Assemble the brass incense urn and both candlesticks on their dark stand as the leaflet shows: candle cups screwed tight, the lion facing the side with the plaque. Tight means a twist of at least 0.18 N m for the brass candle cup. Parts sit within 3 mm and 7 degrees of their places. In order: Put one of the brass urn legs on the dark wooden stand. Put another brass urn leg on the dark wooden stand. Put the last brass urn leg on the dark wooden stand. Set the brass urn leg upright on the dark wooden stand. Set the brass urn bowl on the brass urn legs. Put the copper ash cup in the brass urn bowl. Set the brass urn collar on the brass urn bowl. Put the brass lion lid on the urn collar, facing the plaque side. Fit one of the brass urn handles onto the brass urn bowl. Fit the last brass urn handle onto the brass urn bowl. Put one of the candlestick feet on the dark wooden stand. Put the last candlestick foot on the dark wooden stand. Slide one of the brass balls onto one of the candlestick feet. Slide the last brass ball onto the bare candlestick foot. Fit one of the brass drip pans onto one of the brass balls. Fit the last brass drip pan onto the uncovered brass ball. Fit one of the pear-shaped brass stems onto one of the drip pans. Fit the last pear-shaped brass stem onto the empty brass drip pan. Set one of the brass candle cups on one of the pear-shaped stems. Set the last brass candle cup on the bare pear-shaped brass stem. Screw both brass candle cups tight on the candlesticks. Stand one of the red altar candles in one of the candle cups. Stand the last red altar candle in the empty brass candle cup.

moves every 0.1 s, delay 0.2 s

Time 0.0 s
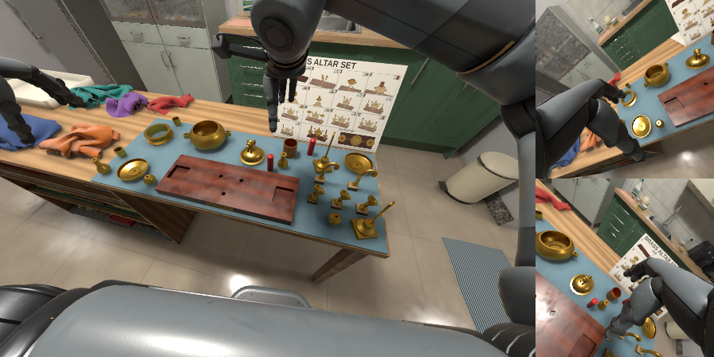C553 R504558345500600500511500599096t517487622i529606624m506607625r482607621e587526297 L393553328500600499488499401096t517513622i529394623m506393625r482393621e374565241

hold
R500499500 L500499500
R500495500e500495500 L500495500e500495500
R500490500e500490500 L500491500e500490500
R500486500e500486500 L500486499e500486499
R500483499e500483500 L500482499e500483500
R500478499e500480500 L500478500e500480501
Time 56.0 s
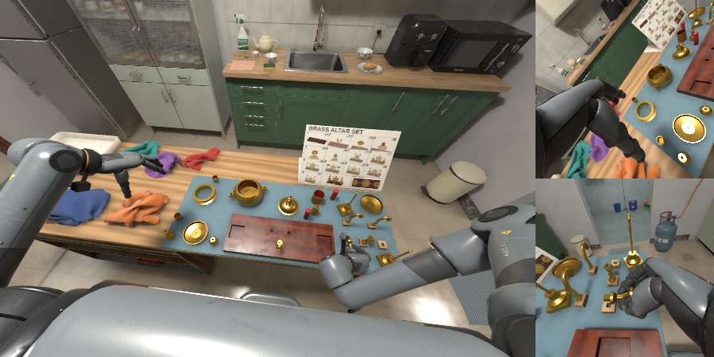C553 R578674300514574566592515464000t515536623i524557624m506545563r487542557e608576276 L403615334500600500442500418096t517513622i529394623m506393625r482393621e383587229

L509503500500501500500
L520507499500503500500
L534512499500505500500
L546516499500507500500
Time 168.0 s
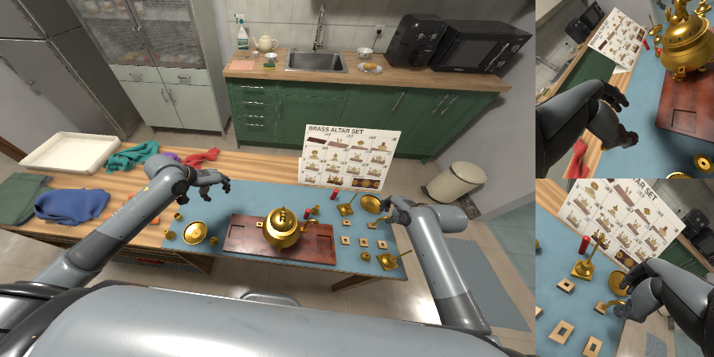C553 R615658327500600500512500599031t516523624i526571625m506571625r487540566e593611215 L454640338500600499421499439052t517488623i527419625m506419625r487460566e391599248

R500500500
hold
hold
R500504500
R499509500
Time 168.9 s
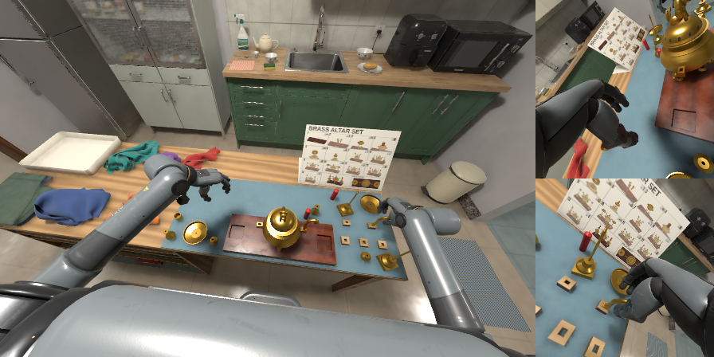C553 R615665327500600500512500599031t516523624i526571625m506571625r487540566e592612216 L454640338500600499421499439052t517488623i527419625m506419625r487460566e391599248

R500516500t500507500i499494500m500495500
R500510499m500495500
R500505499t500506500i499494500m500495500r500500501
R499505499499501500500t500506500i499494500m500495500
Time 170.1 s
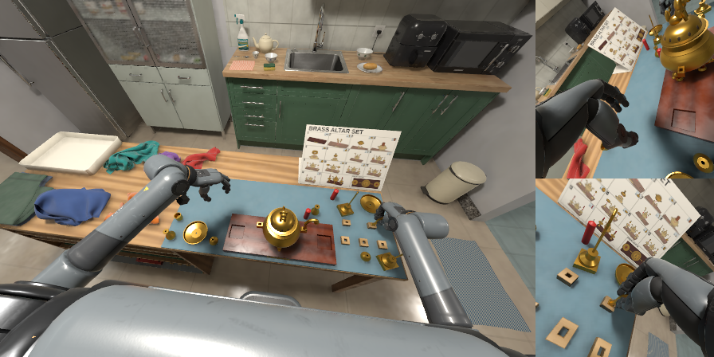C553 R615671327502600500512500599004t516536624i524557625m506555625r487540565e590613218 L454640338500600499421499439052t517488623i527419625m506419625r487460566e391599248

R499501498t503523492i499486495m500493495r500500497
R499497498t503524490i499486494m500492495r500500497
R500489500t503524491r500500497
R500481500t503523491i499486495m500491495r500500497
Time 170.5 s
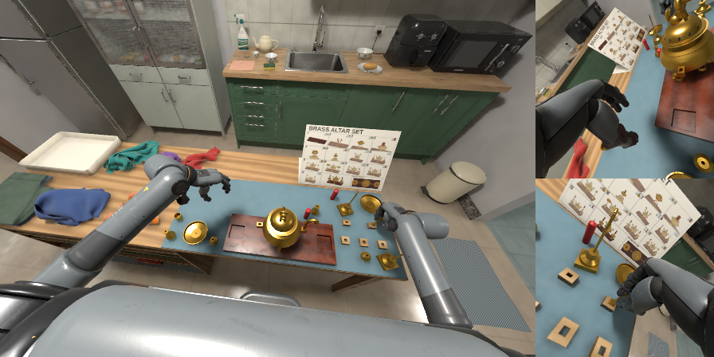C553 R615671327501600500512500599000t516538624i524555625m506555624r487540562e590613217 L454640338500600499421499439052t517488623i527419625m506419625r487460566e391599248

R500482499
R500486499r500501497
R500491500
hold
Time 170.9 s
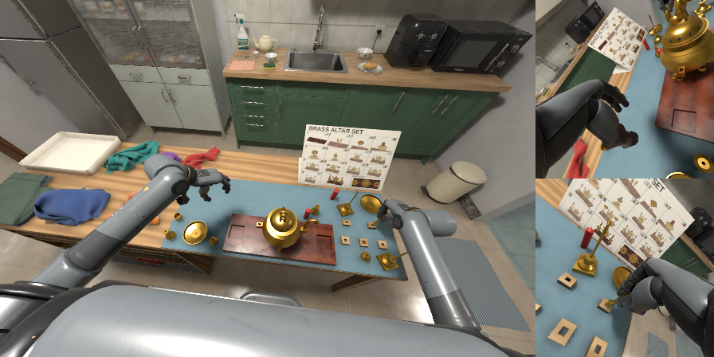C553 R615664327501600500512500599000t516539624i524555626m506556624r487541559e592612216 L454640338500600499421499439052t517488623i527419625m506419625r487460566e391599248

Rr500501499
hold
hold
R499490500500494500500
R498479501500488500500
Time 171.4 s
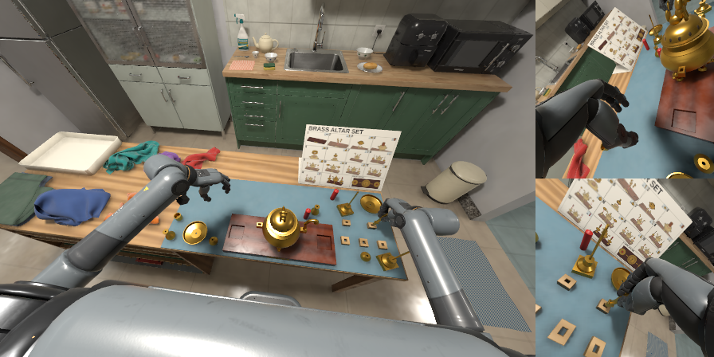C553 R615663327501600500512500599000t515539624i524555626m506556624r487542557e592612216 L454640338500600499421499439052t517488623i527419625m506419625r487460566e391599248

R494464503501480500500
R487453505501472500500
R476451509501468499500
R465456513501466499500
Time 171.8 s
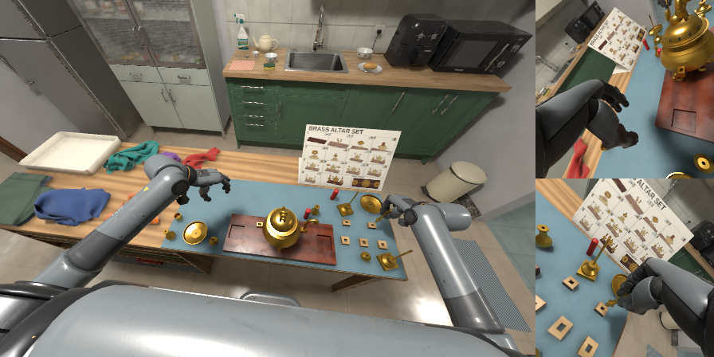C553 R613652328501600501489499599000t515539624i524555626m506556624r487542557e603604216 L454640338500600499421499439052t517488623i527419625m506419625r487460566e391599248

R454466517500465500500
R446475519500464500500
R442482517501464500500
R440486514501465501500
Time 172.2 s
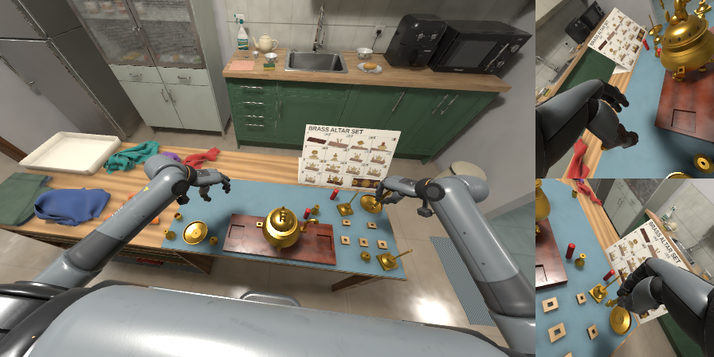C553 R596635334502600502441499581000t515539624i524555626m506556624r487542557e611597229 L454640338500600500421499439052t517488623i527419625m506419625r487460566e391599248

R439487510501465501500
R438487506501465501500e489502544
R437487502501465501500
R437487499501465501500
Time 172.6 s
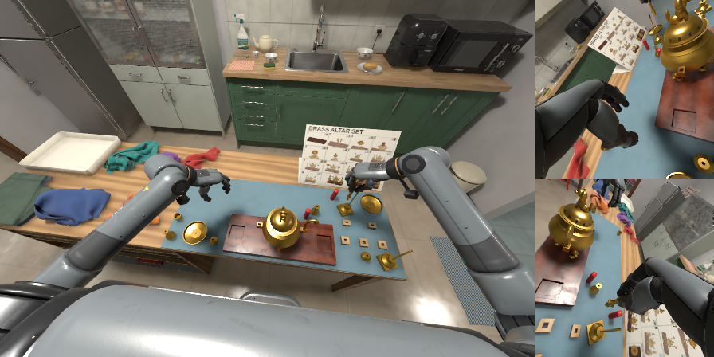C553 R567629339500600505406498534000t515539624i524555626m506556624r487542557e610596247 L454640338499600499421499439052t517488623i527419625m506419625r487460566e391599248

R438487495501465501500
R439487491501465502500
R440487488501466502500
R441487484501466501500
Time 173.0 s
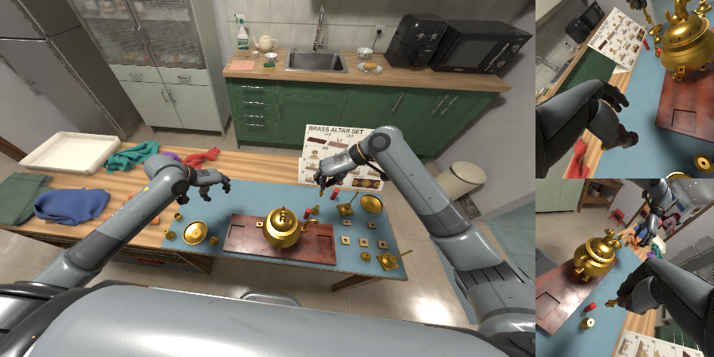C553 R543624338497600505401498487000t515539624i524555626m506556624r487542557e602596265 L454640338499600499421499439052t517488623i527419625m506419625r487460566e391599248

R442488479500466501500
R443489476500466502500e470490534
R446494473500466502500e471485532
R450501472500466501500e472481531
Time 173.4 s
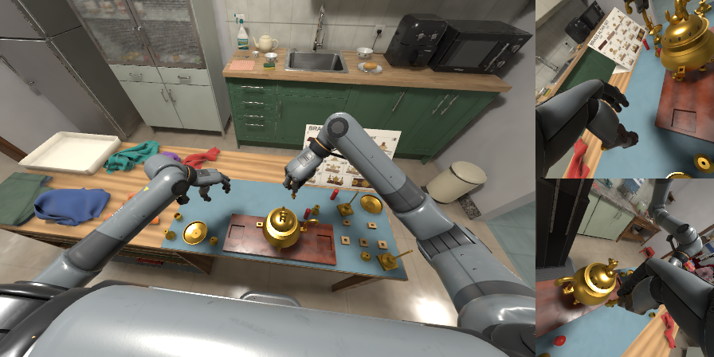C553 R514618329492600503425496434000t515539624i524555626m506556624r487542557e589593281 L454640338500600499421499439052t517488623i527419625m506419625r487460566e391599248

R459516476500466502500e470485526
R470529483500468502500e471487521
R483535490500474502500e476493513
R494534496500480501500e482495508
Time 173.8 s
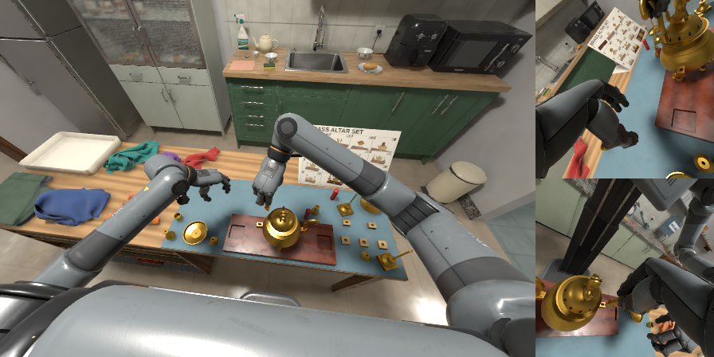C553 R497623320490600499462495408000t515539624i524555626m506556624r487542557e576586293 L454640338500600499421499439052t517488623i527419625m506419625r487460566e391599248

R499526499500487501500e489495506
R500515500500494501500e496495504
R501506500500498500500
R500500500501499500500
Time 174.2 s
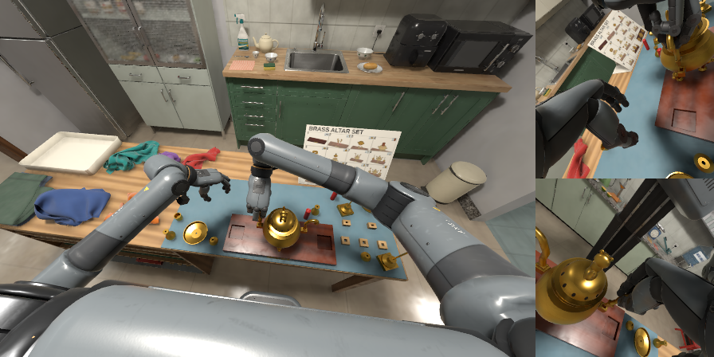C553 R494636318490599496488494401000t515539624i524555626m506556624r487542557e570584296 L454640338500600499421499439052t517488623i527419625m506419625r487460566e391599248

hold
hold
hold
R501500500499501501500
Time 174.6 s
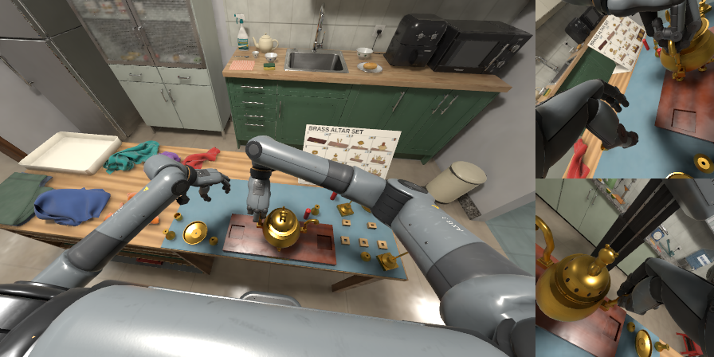C553 R494637318490599496489495401000t515539624i524555626m506556624r487542557e570584296 L454640338500600499421499439052t517488623i527419625m506419625r487460566e391599248

R501501500
R501502499499501501500
R500502498500501501500
R499502498
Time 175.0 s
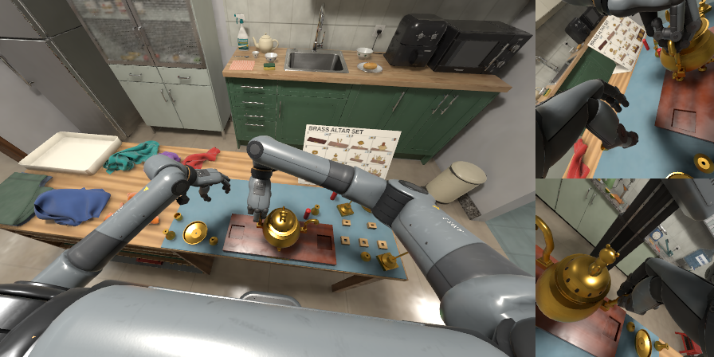C553 R494637318489599495488494401000t515539624i524555626m506556624r487542557e570584296 L454640338500600499421499439052t517488623i527419625m506419625r487460566e391599248

R499502499
R499503499
R500503499
R500503500
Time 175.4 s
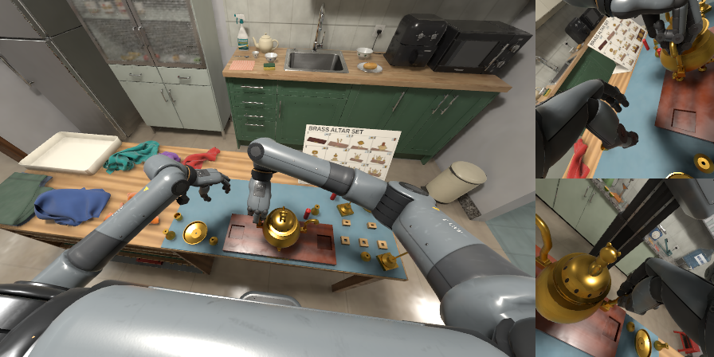C553 R494638317488599496488494401000t515539624i524555626m506556624r487542557e571585295 L454640338500600499421499439052t517488623i527419625m506419625r487460566e391599248

R500504500
R500504500
R500504500
R500504500
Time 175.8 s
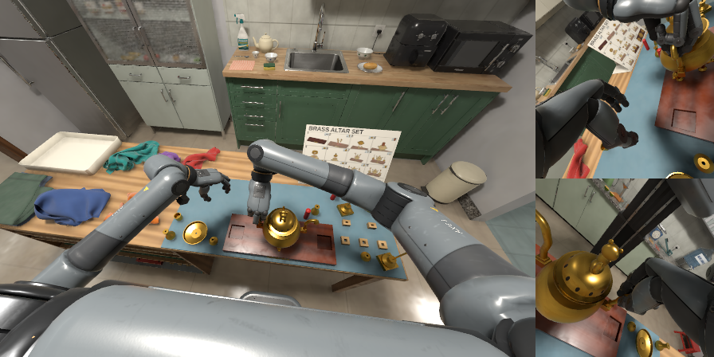C553 R494640317488599495488494401000t515539624i524555626m506556624r487542557e570585295 L454640338500600499421499439052t517488623i527419625m506419625r487460566e391599248

R500504500
R500503500
hold
hold
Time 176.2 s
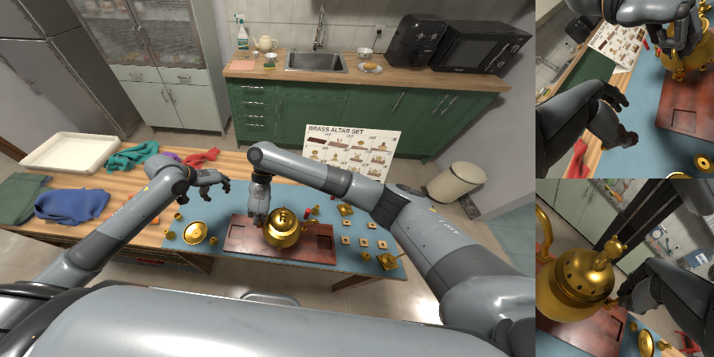C553 R494642317488599495488494401000t515539624i524555626m506556624r487542557e570586295 L454640338500600499421499439052t517488623i527419625m506419625r487460566e391599248

R500501500t502511497i499493498m500495498
Rt500501500i500499500m500499500
Rt500499500i500501500m500501500
Rt500499500i500501500m500502500
Rt500498499i500502499m500502499
R500500500t500498499i500503499m500503499
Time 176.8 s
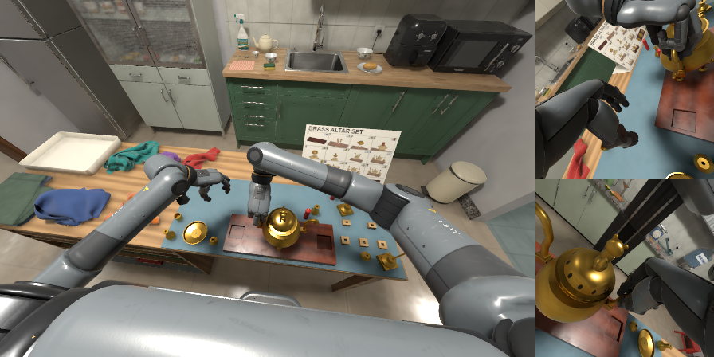C553 R494642317488599496488494401004t515537624i524556626m506558625r487542557e570586295 L454640338500600499421499439052t517488623i527419625m506419625r487460566e391599248

R500495499t501492499i501510499m500509499r500499503
R500489498t502487500i501515499m500515500r500498506
R500480498m500512500r500498506
R500473498i501506500m500504501r500499506
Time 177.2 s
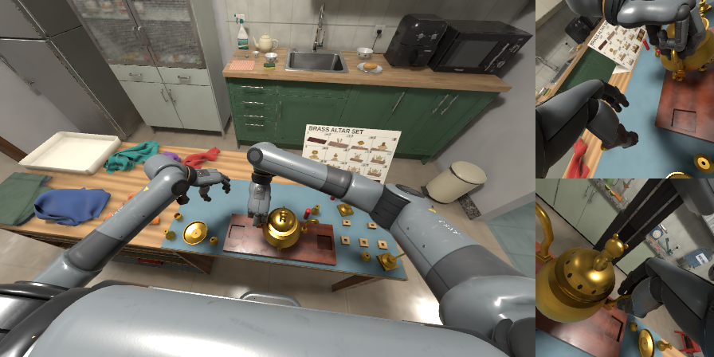C553 R494640317488599496488494401020t516530623i525565625m506567624r487541560e570586295 L454640338500600499421499439052t517488623i527419625m506419625r487460566e391599248

R500467497499502499500i500501500
R500463497499505499500t500497500i500501500m500500501
R501457497499509498500t500494500i501505500m500505500r500500501e511485505
R504455498498513496500t500494500e513482505
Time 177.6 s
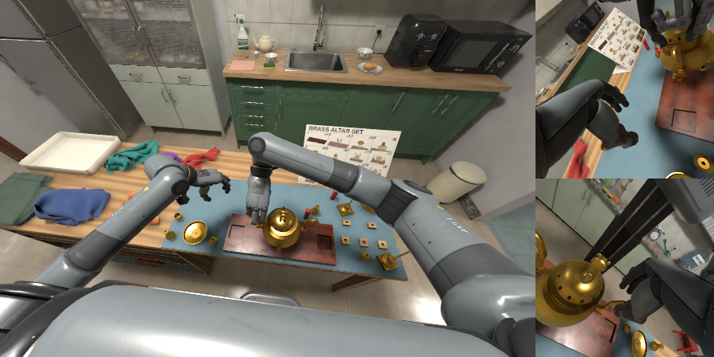C553 R494628316489599495485494401032t517523623i526571625m506571625r487540566e573582296 L454640338500600499421499439052t517488623i527419625m506419625r487460566e391599248

R515461502498516496500
R527473507498517496500
R541493511497518495500m500501500
R550510514496518495500
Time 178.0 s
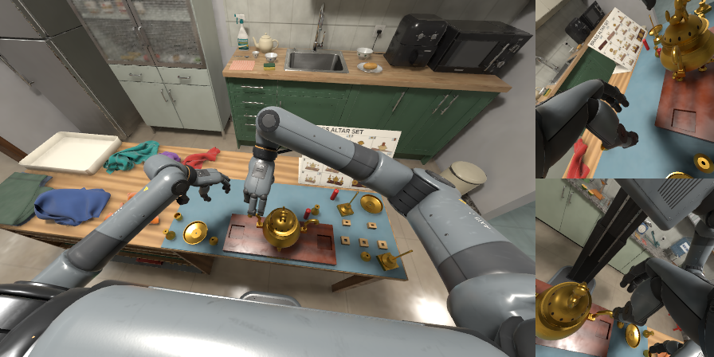C553 R500610317494600496462494408043t517517623i526576625m506576625r487540566e583576296 L454640338500600499421499439052t517488623i527419625m506419625r487460566e391599248

R553519514496517496500
R553523513497517496500
R553525510497517496500
R553526506496517496500
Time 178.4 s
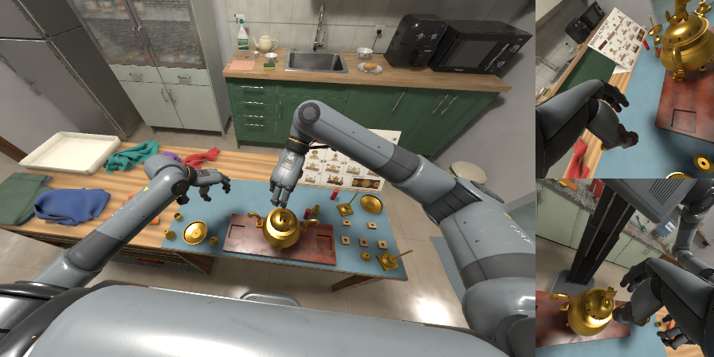C553 R522616322498600492438492422044t517517623i526576625m506577625r487540566e597577286 L454640338500600499421499439052t517488623i527419625m506419625r487460566e391599248

R553526503496517497500e528497472
R553526500496517497500
R553526498496518497500
R553526495496518497500
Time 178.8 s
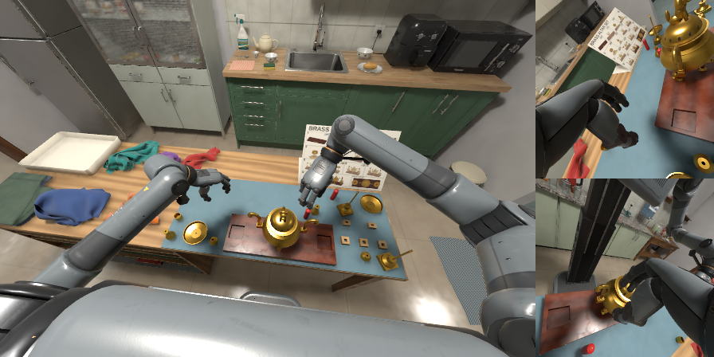C553 R543626324500599487422491438044t517517623i526576625m506577625r487540566e610576274 L454640338500600499421499439052t517488623i527419625m506419625r487460566e391599248

R553526493496517498500
R553526491495517498500
R553526489495517498500
R552526486496517498500
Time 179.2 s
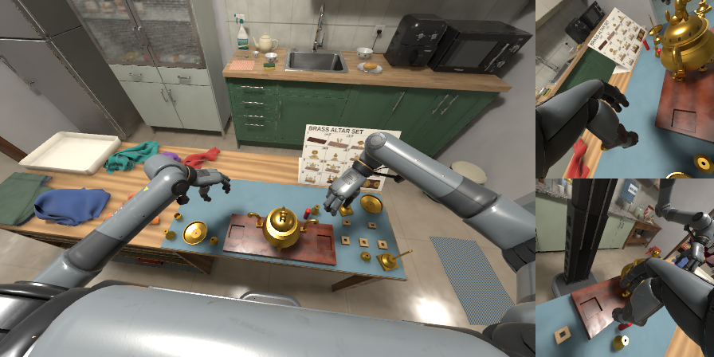C553 R566638321498598480408491462044t517517623i526576625m506577625r487540566e617576261 L454640338500600499421499439052t517488623i527419625m506419625r487460566e391599248

R551526483496517499500e510495477
R550526479495517499500e509494479
R549525477495517500500e507496480
R548525474495517500500
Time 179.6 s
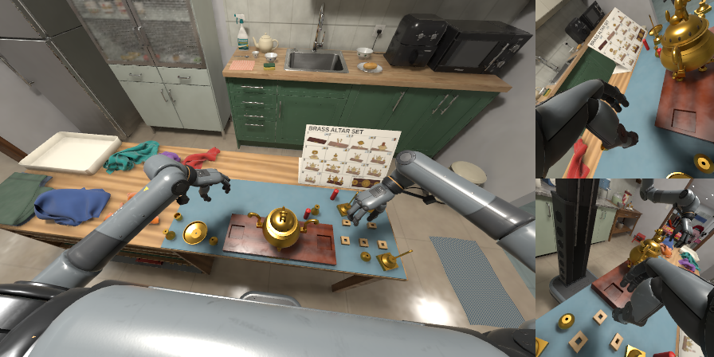C553 R592651313493596473401491492044t517517623i526576625m506577625r487540566e622574251 L454640338500600499421499439052t517488623i527419625m506419625r487460566e391599248

R546525473495517500500
R542525473495516500500
R535524475496514500500
R527522480497511500500
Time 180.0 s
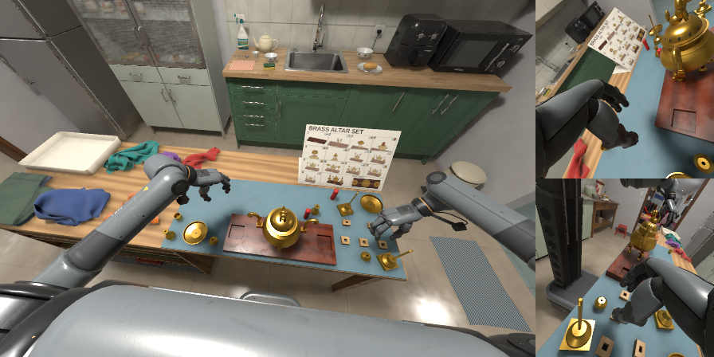C553 R609660303486594469402490515044t517517623i526576625m506577625r487540566e623575243 L454640338500600499421499439052t517488623i527419625m506419625r487460566e391599248

R516516487499507500500
R507510492499503500500
R503504496
R501501499
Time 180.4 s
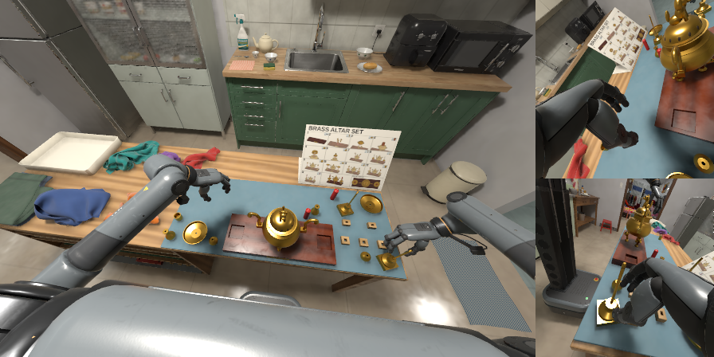C553 R619669295480593468405490530044t517517623i526576625m506577625r487540566e622578242 L454640338500600499421499439052t517488623i527419625m506419625r487460566e391599248

hold
hold
R499503499501500500500
R498506497
R496509495
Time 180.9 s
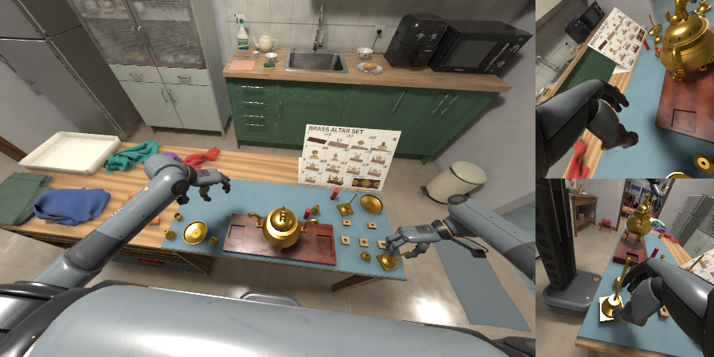C553 R620670294480593468405490530044t517517623i526576625m506577625r487540566e622578242 L454640338500600499421499439052t517488623i527419625m506419625r487460566e391599248

R495512494501499499500
R495514494
R496514495t500503500i500497500m500497500
R498511496t500505500i500495500m500495500
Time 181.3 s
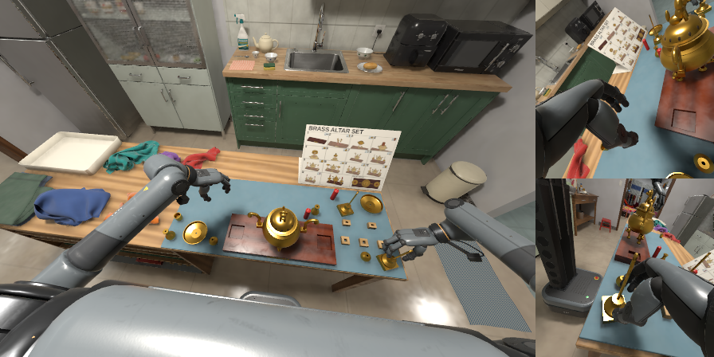C553 R618675292481593469405490529044t517517623i526576625m506577625r487540566e621580241 L454640338500600499421499439052t517488623i527419625m506419625r487460566e391599248

R499507497t500505500m500495500
Rt500504500i500495500m500495500
R500501500t500504500i500495500m500495500
R500500500i500495500m500495500
